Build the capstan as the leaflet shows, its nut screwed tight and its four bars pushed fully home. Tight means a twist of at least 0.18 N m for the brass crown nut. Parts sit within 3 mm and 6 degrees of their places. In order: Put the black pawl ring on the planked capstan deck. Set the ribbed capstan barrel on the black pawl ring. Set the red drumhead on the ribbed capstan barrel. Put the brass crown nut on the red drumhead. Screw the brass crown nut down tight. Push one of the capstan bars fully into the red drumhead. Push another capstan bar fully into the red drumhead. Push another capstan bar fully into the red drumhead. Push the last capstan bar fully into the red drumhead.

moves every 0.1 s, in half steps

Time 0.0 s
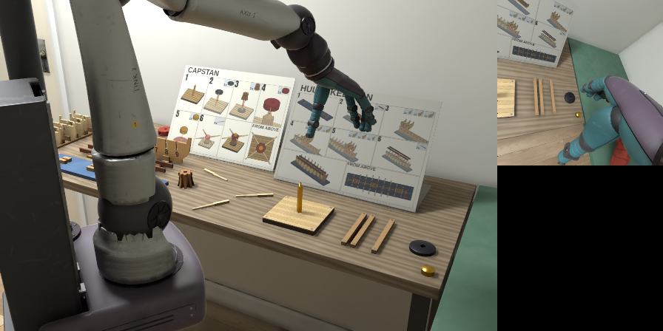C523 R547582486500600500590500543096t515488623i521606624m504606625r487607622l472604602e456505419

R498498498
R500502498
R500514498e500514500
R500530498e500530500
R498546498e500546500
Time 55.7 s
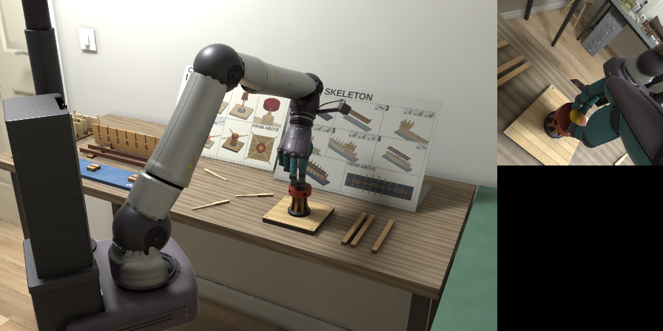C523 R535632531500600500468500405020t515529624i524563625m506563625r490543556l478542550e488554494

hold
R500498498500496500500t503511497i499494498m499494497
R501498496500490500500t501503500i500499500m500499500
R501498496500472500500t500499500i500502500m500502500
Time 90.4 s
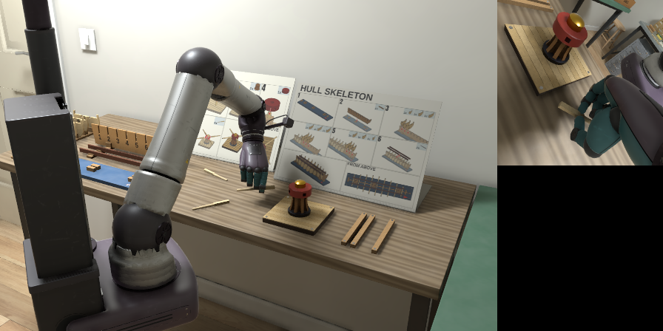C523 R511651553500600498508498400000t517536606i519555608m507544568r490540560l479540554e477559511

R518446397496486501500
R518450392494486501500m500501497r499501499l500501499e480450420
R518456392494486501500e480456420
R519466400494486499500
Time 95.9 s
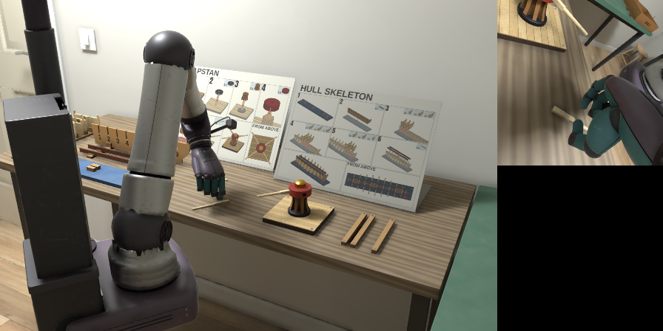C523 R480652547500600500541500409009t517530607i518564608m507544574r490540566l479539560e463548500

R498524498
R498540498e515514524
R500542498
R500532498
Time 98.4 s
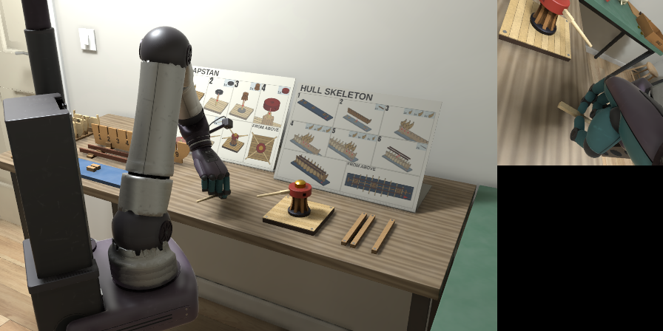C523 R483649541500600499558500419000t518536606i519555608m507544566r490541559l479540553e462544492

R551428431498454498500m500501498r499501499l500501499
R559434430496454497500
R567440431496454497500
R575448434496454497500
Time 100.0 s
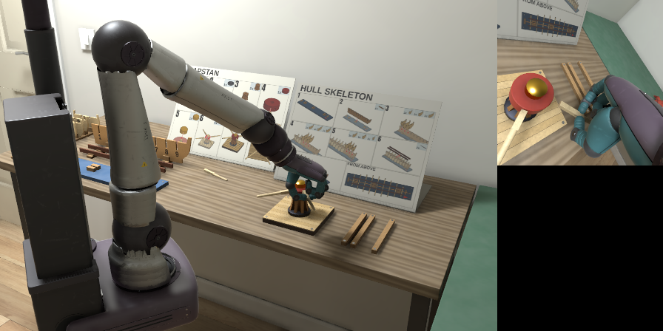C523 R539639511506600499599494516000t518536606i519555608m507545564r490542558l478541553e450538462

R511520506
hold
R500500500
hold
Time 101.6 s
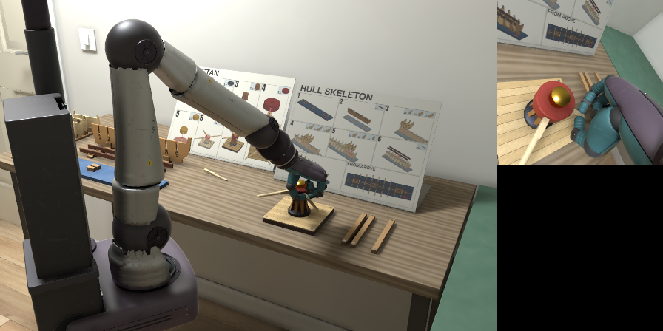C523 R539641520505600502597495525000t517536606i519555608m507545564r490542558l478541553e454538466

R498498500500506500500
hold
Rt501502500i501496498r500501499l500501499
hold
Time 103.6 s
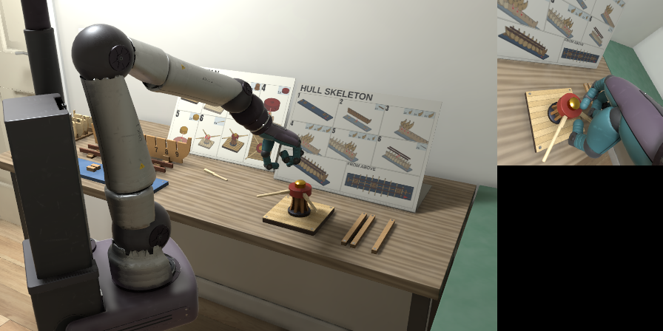C523 R522623530505600500595495532009t517530606i518564608m506544574r490540566l479540559e443539455

R403472593498488502500
R410484602498488502500
R415492608498488500500
R422500614498488500500
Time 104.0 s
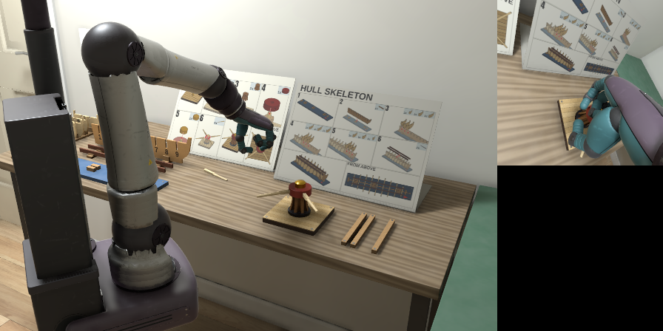C523 R506620548505600498592496539009t517530606i518564608m506544574r490540566l479539560e447539457

R430506617498486502500
R437514620498486502500
R445520623498486502500
R454528616498488500500
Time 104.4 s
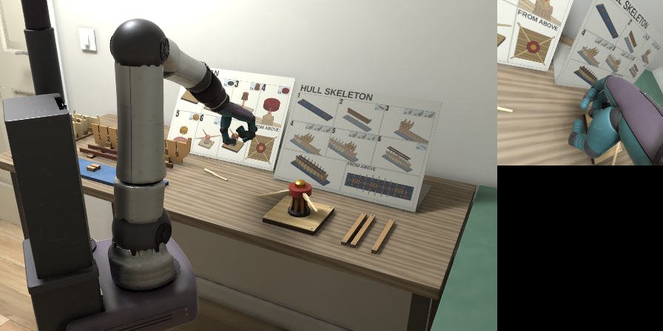C523 R496623569505600497589497546009t517530606i518564608m506544574r490540566l479539560e455539471

R464532604498488500500
R480526568
R489514533
R497502508
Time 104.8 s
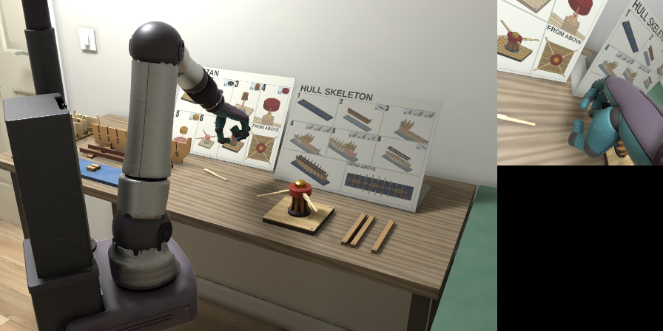C523 R492627581505600496587498550009t517530606i518564608m506544574r490540566l479539560e460542484

hold
hold
B500501500
B497506500
B492516500
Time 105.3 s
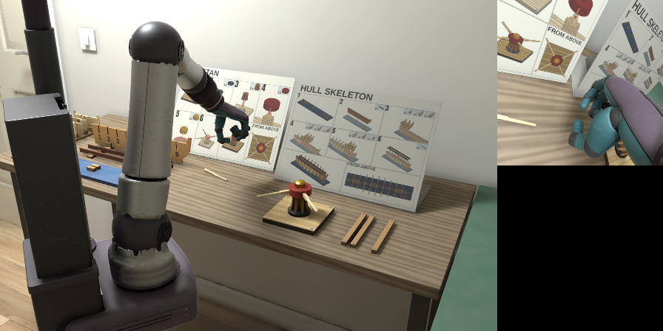C523 R492627581505600496587498550009t517530606i518564608m506544574r490540566l479539560e460542485

B485529500
B480540500
B475549499
B472554499
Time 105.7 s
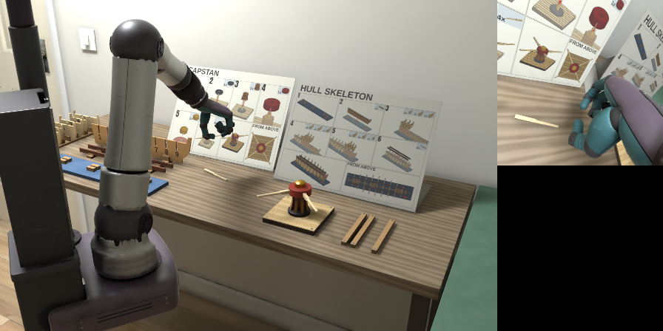C523 R478627591505600496587498550009t517530606i518564608m506544574r490540566l479539560e446542495

B470558499
B470559500
B471558500
B473553500
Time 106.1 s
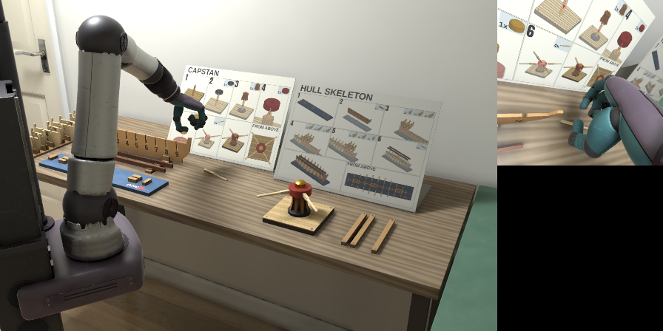C523 R457627608505600496587498550009t517530606i518564608m506544574r490540566l479539560e425542511

B477546499
B481537499
B487527500
B492515500
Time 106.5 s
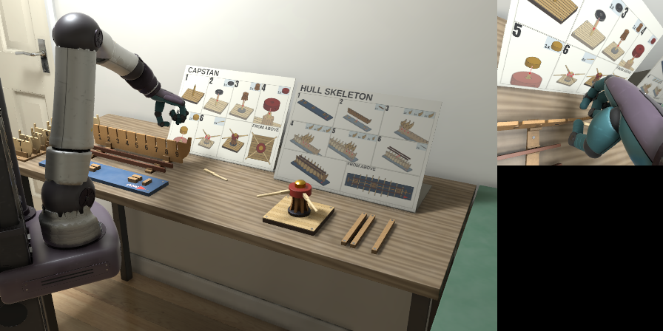C523 R443627619505600496587497549009t517530606i518564608m506544574r490540566l479539560e411542522

hold
hold
hold
hold
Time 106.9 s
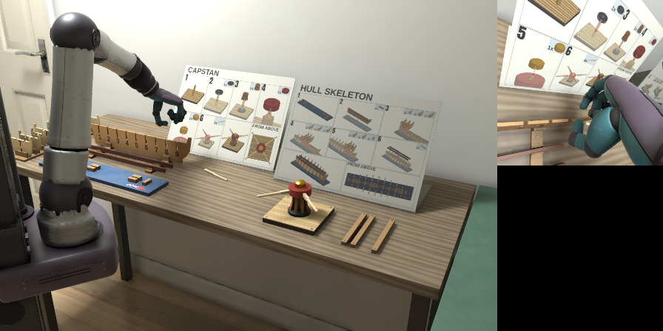C523 R442627619505600496587498549009t517530606i518564608m506544574r490540566l479539560e410542523

hold
hold
hold
R478508523500496500500
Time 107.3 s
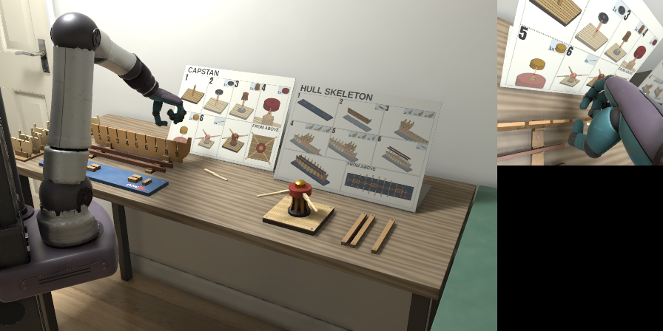C523 R442627620505600496587498550009t517530606i518564608m506544574r490540566l479539560e410542523

R458518550498492500500
R438528578498488500500
R430532589498488500500
R427532592498488500500
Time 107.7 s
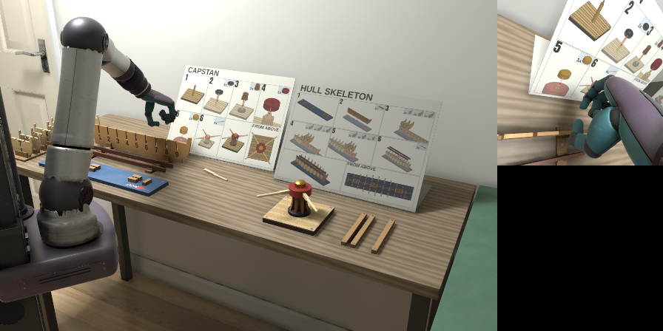C523 R432631633505600495583498555009t517530606i518564608m506544574r490540566l479539560e411545533

R425532594498488500500
R425534594498488498500
R423534594498488498500
R423534594498488498500
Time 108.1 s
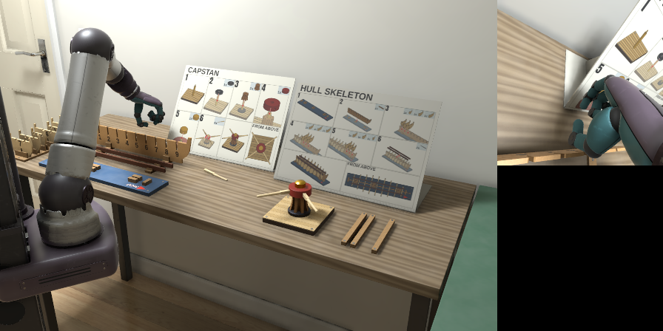C523 R420637647506600494580499560009t517530606i518564608m506544574r490540566l479539560e410554549

R425534594498486500500
R425536592498486500500
R425536592498488500500
R425538592500488500500
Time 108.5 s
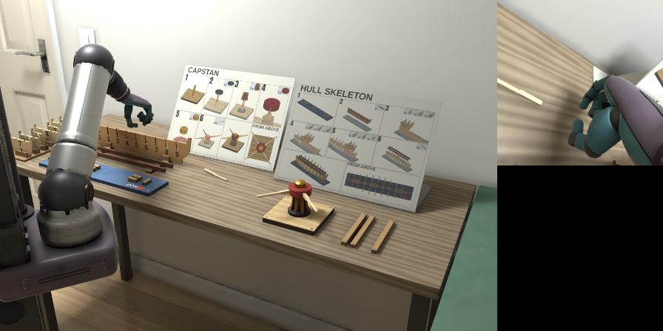C523 R406644666507599492575500567009t517530606i518564608m506544574r490540566l479539560e405566564

R428538590500488500500
R435542579500488498500
R446540565498488498500
R466528539
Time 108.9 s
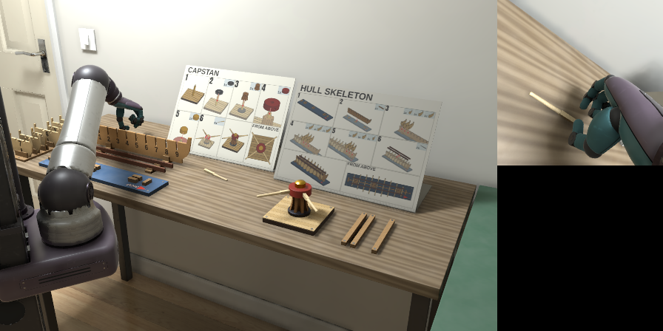C523 R395651680509599491570500572009t517530606i518564608m506544574r490540566l479539560e397581576

hold
hold
hold
R500500498
R500502498
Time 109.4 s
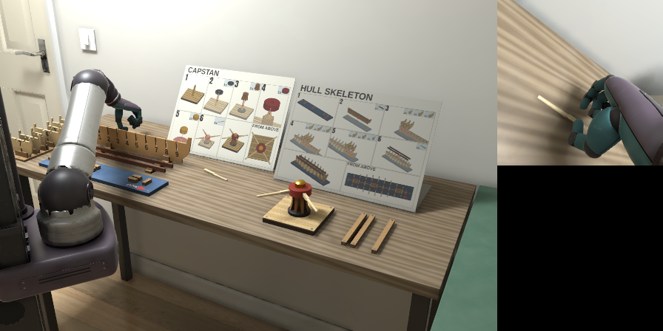C523 R394652681509599491569500572009t517530606i518564608m506544574r490540566l479539560e396585578

R500520498e507514507
R502536498
R503544496
R500536498
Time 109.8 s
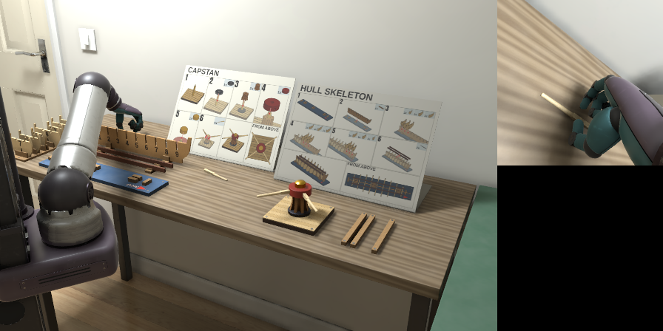C523 R395656681509599491569500572009t517530606i518564608m506544574r490540566l479539560e397587579

R499520496
R498510498
hold
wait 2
Rt500505500i500495500
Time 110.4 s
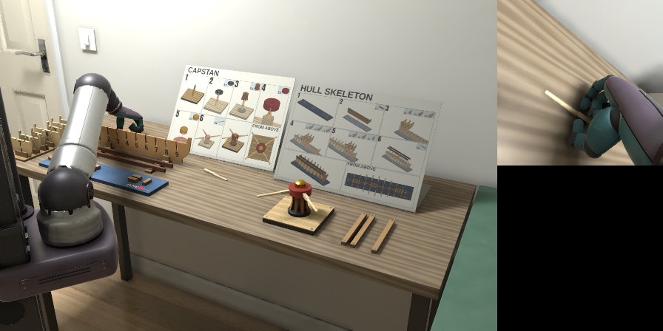C523 R395660681509599492569500572009t517530606i518564607m506544574r490540566l479539560e397588580

hold
hold
Ri500496501
Rt500501500i500496501
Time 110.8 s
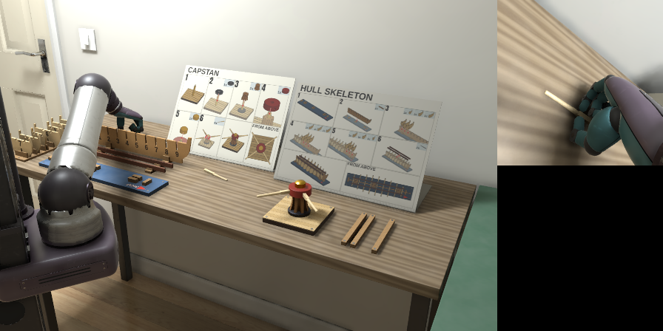C523 R395660681509599492569500572001t517535606i518559607m506544574r490540566l479539560e397588580

Rt500501500i500496501
Rt500502500i500495500
Rt500499500i500499500
Rt500501499i500498499m500500499r500500499l500500499
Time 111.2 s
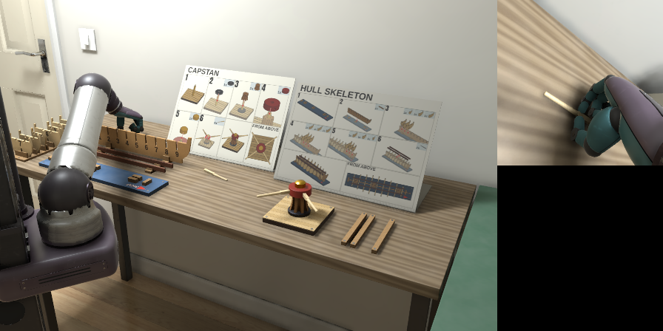C523 R395659681509599492569500572000t517535607i519556608m506544574r490540566l479539560e397588580

Rt501503498i501497498m500500497r500500497l500500497
R499496496
R499486496m500500497r500500497l501500497
R506468487500502500500t500503499m500500497r500500497l501501497
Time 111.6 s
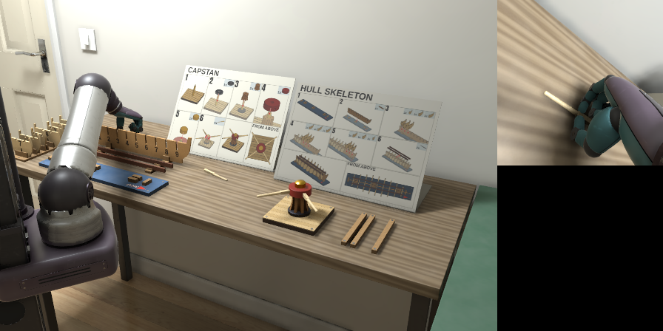C523 R395659681509599491569500572000t518536606i519555607m506544571r490540563l479539557e397587580

R516446472502506500500i500497499m500500497
R534432449502510500500m500500497r500500497l500501498
R552428427502510500500
R566432411500512498500t500504499m500500497r500501498l500501498
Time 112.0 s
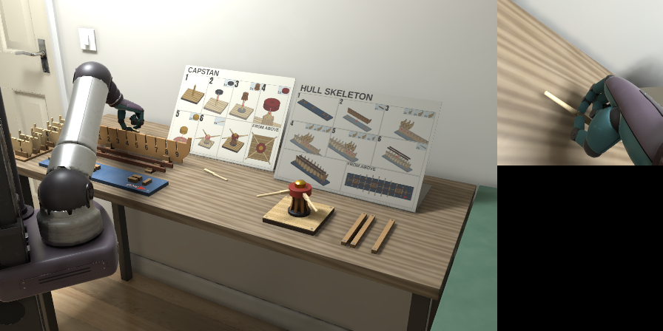C523 R399650674508599492572499569000t518536606i519555608m506544567r490540559l479540554e400576573

R571438404500510498500
R574446400500512500500
R578452401500510500500i501496498m500501499r500501499e539424417
R582456399500512500500e535432416
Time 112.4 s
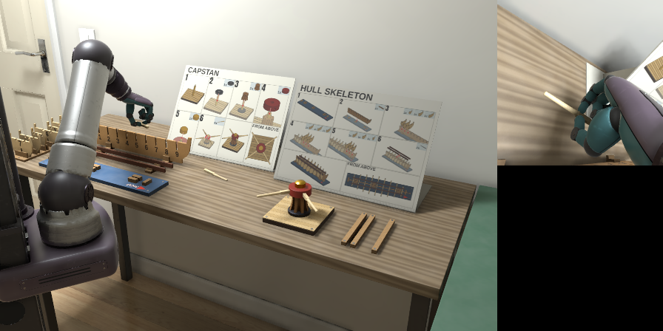C523 R412640658508599492576498564000t517536606i519556608m506544565r490541558l479541552e407560559

R584460399500510498500e529438413
R584464399500512498500
R584466399500510498500
R586470400500512500500
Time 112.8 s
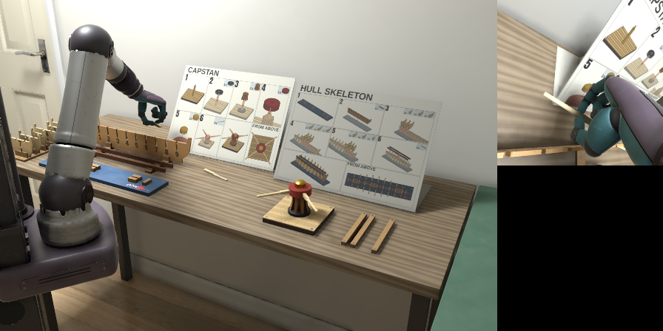C523 R427634641509599493580497559000t517536606i519556608m506545564r490542558l479541552e411550543

R588472400500510500500
R592476401500512500500
R592478403500510498500
R594480403500512498500
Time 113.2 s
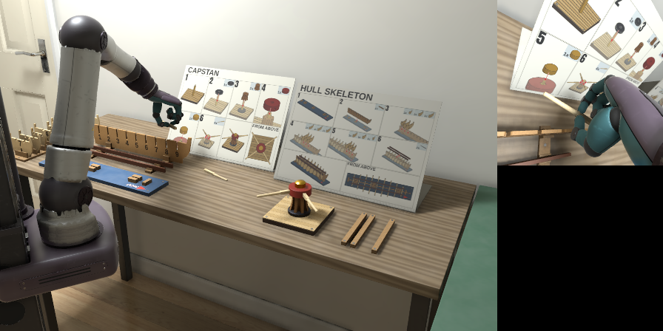C523 R440630626508599493584497555000t517536606i519556608m506545564r490542558l479541552e411544529

R593484405500510498500
R596486403500512498500
R595488405500510500500
R597490405500512500500
